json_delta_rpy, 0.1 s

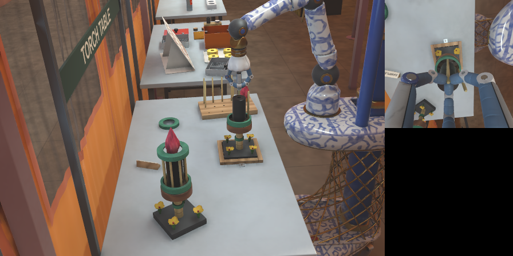R 438 96 290, -2 -6 -100, -80 60 -2, 2, tips 0 -12 132, 9 5 132, -4 2 132. Base. Camera 618 1648 985, 1 -87 -49, -100 2 -6

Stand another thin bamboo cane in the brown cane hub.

{"arm": {"position": {"x": 1.3, "y": 0.6, "z": -3.6}, "grip": 0.00}}
